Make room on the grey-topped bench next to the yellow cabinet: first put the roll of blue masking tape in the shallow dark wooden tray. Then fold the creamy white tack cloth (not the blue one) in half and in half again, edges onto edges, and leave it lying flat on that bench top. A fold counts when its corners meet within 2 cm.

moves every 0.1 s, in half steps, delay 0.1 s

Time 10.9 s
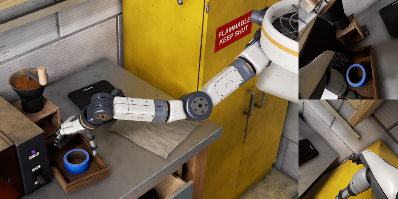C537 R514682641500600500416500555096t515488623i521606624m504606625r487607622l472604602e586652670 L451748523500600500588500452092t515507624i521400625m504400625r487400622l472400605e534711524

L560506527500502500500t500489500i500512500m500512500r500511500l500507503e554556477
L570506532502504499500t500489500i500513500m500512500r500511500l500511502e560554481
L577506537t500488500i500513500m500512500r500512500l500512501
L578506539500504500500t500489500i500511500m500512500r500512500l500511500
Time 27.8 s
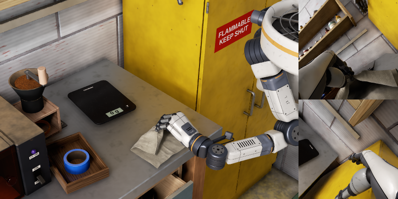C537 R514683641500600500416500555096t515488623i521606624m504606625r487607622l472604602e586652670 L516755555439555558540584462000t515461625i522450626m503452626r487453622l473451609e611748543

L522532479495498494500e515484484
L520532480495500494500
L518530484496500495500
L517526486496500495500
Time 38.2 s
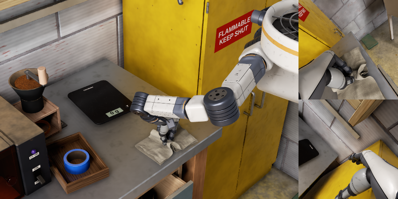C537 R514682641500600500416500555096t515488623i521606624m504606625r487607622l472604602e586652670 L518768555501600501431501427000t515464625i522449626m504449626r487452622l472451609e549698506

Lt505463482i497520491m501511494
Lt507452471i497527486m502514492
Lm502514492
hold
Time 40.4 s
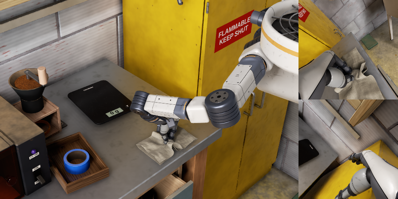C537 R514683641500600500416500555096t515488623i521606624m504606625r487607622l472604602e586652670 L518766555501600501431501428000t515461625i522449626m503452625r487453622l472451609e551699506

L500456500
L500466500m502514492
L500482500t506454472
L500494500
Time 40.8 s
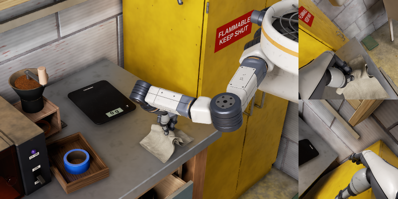C537 R514682641500600500416500555096t515488623i521606624m504606625r487607622l472604602e586652670 L518757555500600501431501428000t516461625i522449626m504452626r487453622l472451609e553701505

hold
hold
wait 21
L500496500
L493480501
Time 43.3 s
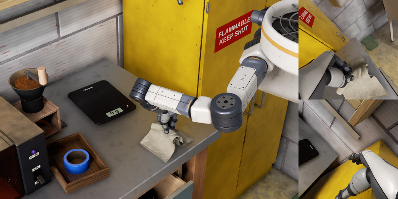C537 R514682641500600500416500555096t515488623i521606624m504606625r487607622l472604602e586652670 L518756555501600501431501428000t516460625i522448626m504452626r487453622l472451609e553701505

L483464501
L470460499
L465460496
L461466488
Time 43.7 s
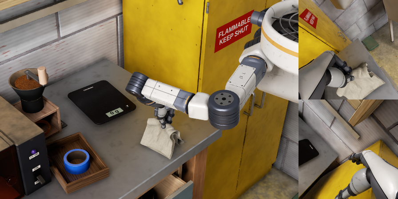C537 R514682641500600500416500555096t515488623i521606624m504606625r487607622l472604602e586652670 L514750555501600501431501428000t516460625i522448626m504452626r487453622l472451609e550699506

L461472478
L464478473
L471484472
L483492483
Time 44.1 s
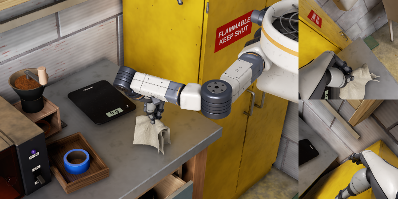C537 R514682641500600500416500555096t515488623i521606624m504606625r487607622l472604602e586652670 L506744551501600501431501428000t516460625i522448626m504452626r487453622l472451609e545692509

hold
hold
hold
hold
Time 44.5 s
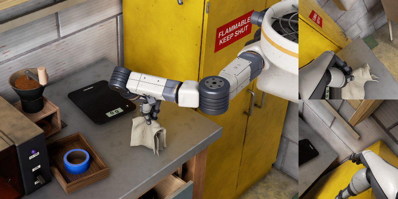C537 R514682641500600500416500555096t515488623i521606624m504606625r487607622l472604602e586652670 L504743549501600501431501428000t516460625i522448626m504452626r487453622l472451609e544691509

hold
hold
hold
hold
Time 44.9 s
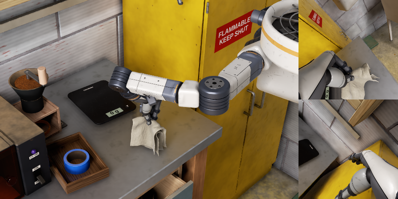C537 R514682641500600500416500555096t515488623i521606624m504606625r487607622l472604602e586652670 L504743549501600501431501428000t516460625i522448626m504452626r487453622l472451609e544691509

hold
hold
hold
hold
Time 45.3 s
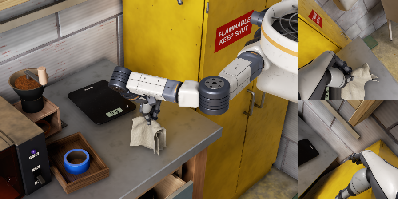C537 R514682641500600500416500555096t515488623i521606624m504606625r487607622l472604602e586652670 L504743549501600501431501428000t516460625i522448626m504452626r487453622l472451609e544691509

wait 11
L510516512495500504500
L524532525491500508500
L531538534491500511500
L534536537491500511500
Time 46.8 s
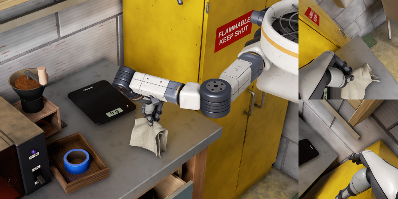C537 R514682641500600500416500555096t515488623i521606624m504606625r487607622l472604602e586652670 L507747552497600496431495428000t516460625i522448626m504452626r487453622l472451609e547695508

L535536538489500509500
L535536538489500509500
L535534538491500511500
L535532538489500512500
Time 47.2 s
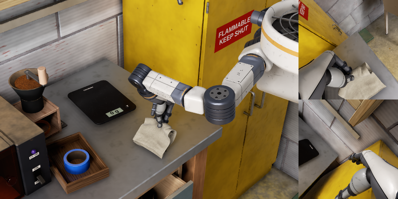C537 R514682641500600500416500555096t515488623i521606624m504606625r487607622l472604602e586652670 L514754559490599489432485429000t516460625i522448626m504452626r487453622l472451609e548697507

L534532537489500512500
L535532538491500511500
L537530540491500511500
L535528541491500511500
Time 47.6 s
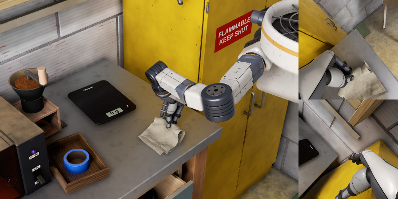C537 R514682641500600500416500555096t515488623i521606624m504606625r487607622l472604602e586652670 L522762568481596480434472431000t516460625i522448626m504452626r487453622l472451609e544692509

L532522538491500511500
L529514531494500508500
L517508517497500503500
L505502506
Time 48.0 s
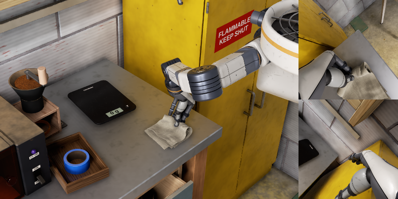C537 R514683641500600500416500555096t515488623i521606624m504606625r487607622l472604602e586652670 L529766575475593474435464433000t516460625i522448626m504452626r487453622l472451609e537684515

hold
hold
L512500514505500496500
L525500526511500491500
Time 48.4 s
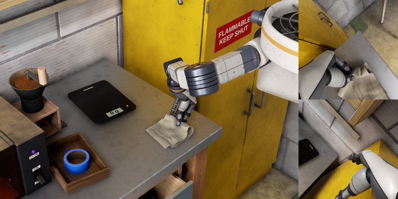C537 R514682641500600500416500555096t515488623i521606624m504606625r487607622l472604602e586652670 L530767575475593474435464433000t516460625i523448626m504452626r487453622l472451609e536683516

L536500535515500487500
L542500540518500484500e487486516
L544500542517500483500
L542500543517502483500e479486528
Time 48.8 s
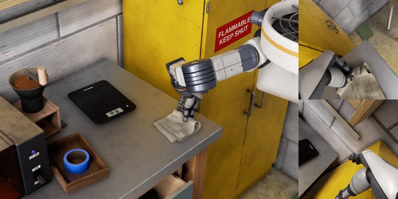C537 R514683641500600500416500555096t515488623i521606624m504606625r487607622l472604602e586652670 L537767583484597483433477430000t516460625i523448626m504452626r487453622l472451609e534681519

L543502545518502484500e478484532
L542502543518500484500e479490531
L544502542515500487500e477490538
L541502541511500491500e473488549
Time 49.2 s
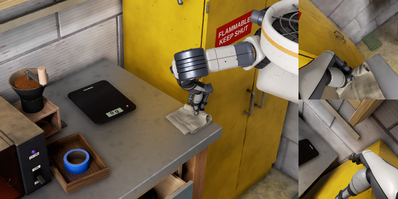C537 R514683641500600500416500555096t515488623i521606624m504606625r487607622l472604602e586652670 L547767593496600496431494428000t516460625i523448626m504452626r487453622l472451609e529678526

L536500535
L525498526
L505492506
L488486486
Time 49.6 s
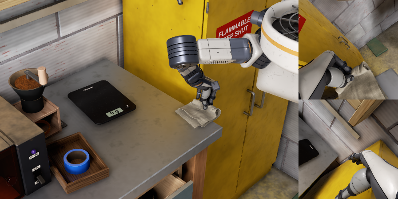C537 R514682641500600500416500555096t515488623i521606624m504606625r487607622l472604602e586652670 L555767601500600500431500428000t516460625i523448626m504452626r487453622l472451609e524674537

L477488473
L470496468
L469500466495500504500
L470502468489500509500
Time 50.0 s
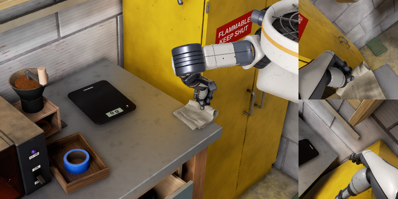C537 R514682641500600500416500555096t515488623i521606624m504606625r487607622l472604602e586652670 L551765596500600501431501428000t516460625i523448626m504452626r487453622l472451609e529677527

L468502469486500512500
L468502469486500512500
L470502468488500510500
L470502468491500508500
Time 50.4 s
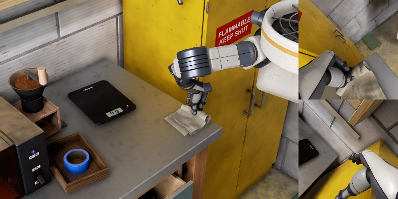C537 R514683641500600500416500555096t515488623i521606624m504606625r487607622l472604602e586652670 L543765589493599492431489428000t516460625i523448626m504452626r487453622l472451609e531675524

L469502466
L469502466498500501500
L470502468
L474502472
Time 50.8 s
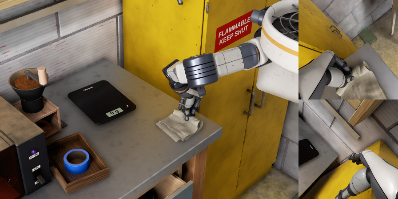C537 R514682641500600500416500555096t515488623i521606624m504606625r487607622l472604602e586652670 L535766580489599489432484429000t516460625i523448626m504452626r487453622l472451609e537680516

L486500483
hold
L499500498
hold
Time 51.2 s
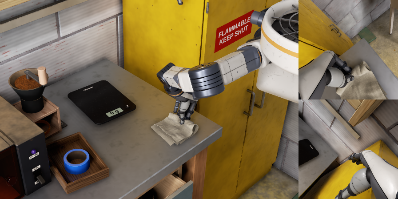C537 R514682641500600500416500555096t515488623i521606624m504606625r487607622l472604602e586652670 L533766577489599488432484429000t516460625i523448626m504452626r487453622l472451609e539682514

hold
L497480497498500501500
L495460497497500503500e515498487
L490446495495500504500e513480491
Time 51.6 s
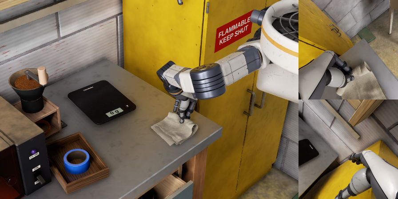C537 R514683641500600500416500555096t515488623i521606624m504606625r487607622l472604602e586652670 L532763577488598488432483429000t516460625i523448626m504452626r487453622l472451609e540682513

L489442491495500504500e515458495
L487440488495500504500
L485440486495500504500
L485442486495500504500
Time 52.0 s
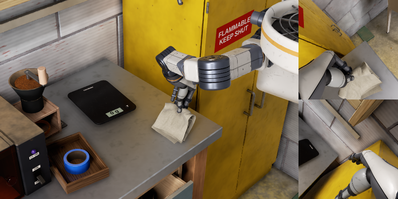C537 R514683641500600500416500555096t515488623i521606624m504606625r487607622l472604602e586652670 L529750575485598484433478429000t516460625i523448626m504452626r487453622l472451609e543675512

L480446483495500504500
L474458475495500504500
L469474466
L465500462
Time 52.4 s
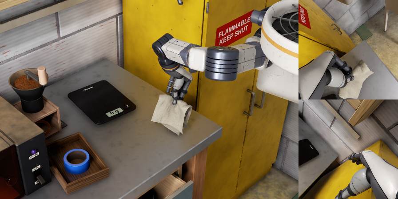C537 R514682641500600500416500555096t515488623i521606624m504606625r487607622l472604602e586652670 L523740569482597481433474430000t516460625i523448626m504452626r487453622l472451609e548667511

L462522462
L464536465
L467542465
L470544468
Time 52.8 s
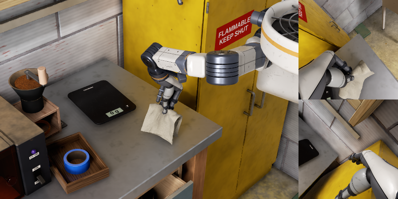C537 R514682641500600500416500555096t515488623i521606624m504606625r487607622l472604602e586652670 L515746561482597481433474430000t516460625i523448626m504452626r487453622l472451609e547671510

L470542468e489522502
L470544468e489524502
L470544468498500501500
L470542468
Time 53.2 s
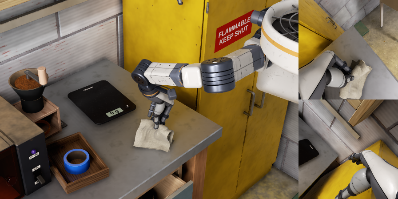C537 R514682641500600500416500555096t515488623i521606624m504606625r487607622l472604602e586652670 L508756554482597481434474430000t516460625i523448626m504452626r487453622l472451609e545677510

L470540468
L472536471
L475530477
L485518486
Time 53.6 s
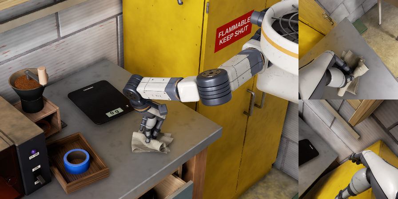C537 R514682641500600500416500555096t515488623i521606624m504606625r487607622l472604602e586652670 L502764547482596481434474430000t516460625i523448626m504452626r487453622l472451609e544687510

hold
hold
hold
L505490512505492496500
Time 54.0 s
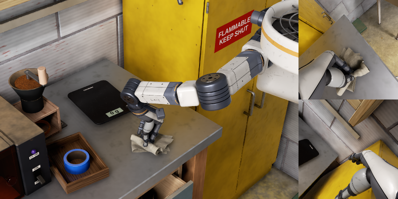C537 R514682641500600500416500555096t515488623i521606624m504606625r487607622l472604602e586652670 L502764547481596481434473430000t516460625i523448626m504452626r487453622l472451609e543688510

L508480525509484492500
L513476534513480491500
L513482536513480491500
L514494538513478491500
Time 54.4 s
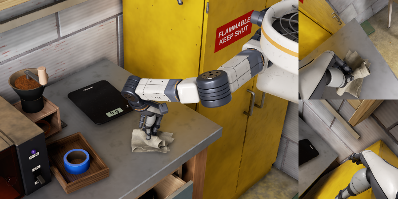C537 R514682641500600500416500555096t515488623i521606624m504606625r487607622l472604602e586652670 L504760553490599487443483420000t516460625i523448626m504452626r487453622l472451609e544685510

L515504539515478493500
L514512538515478493500
L514516538513480491500
L514518538512482492500
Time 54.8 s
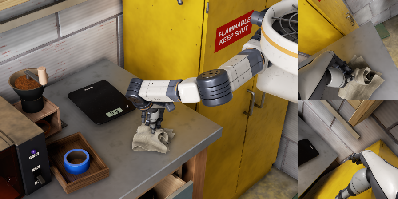C537 R514682641500600500416500555096t515488623i521606624m504606625r487607622l472604602e586652670 L507762561496600495455494411000t516460625i523448626m504452626r487453622l472451609e544685510

L514518538510484494500
L514516535
L513514531
L507508520
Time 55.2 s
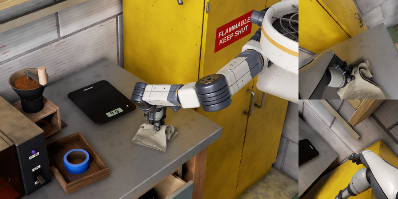C537 R514682641500600500416500555096t515488623i521606624m504606625r487607622l472604602e586652670 L511766569500600500463501407000t516460625i523448626m504452626r487453622l472451609e544689510

hold
hold
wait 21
Lt505463479i496522489m501508494r500496500l499496501
Lt501488494i498501499m500492499r500488501l500491501
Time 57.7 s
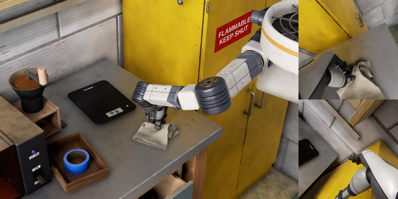C537 R514682641500600500416500555096t515488623i521606624m504606625r487607622l472604602e586652670 L511766571500600501462501407000t516460625i523448626m504452626r487453622l472451609e544691510

Lt500512500i499486500m500483500r500478502l500478501
Lt500518500i499483499m500485500r500485500l501480500
Lt500522501i499482498m501483499r501492499
Lt500511500i499491499m500492499r500495499l501495499
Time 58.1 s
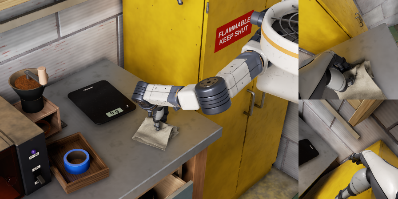C537 R514682641500600500416500555096t515488623i521606624m504606625r487607622l472604602e586652670 L511766571500600501462501407021t515471624i521434626m504436625r487434623l472430610e544691510

Lt500503500i500498500m500496500
Lt500499500
hold
Li500501500m500501500
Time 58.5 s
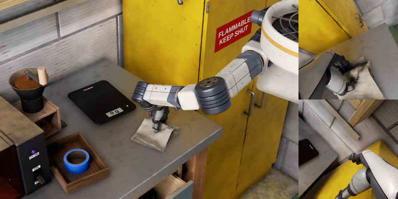C537 R514682641500600500416500555096t515488623i521606624m504606625r487607622l472604602e586652670 L511766571500600501462501407032t515477624i521429625m504429625r487430622l472428609e544691510

L499488496
L498470491
L493460480502502499500
L487460466502504499500
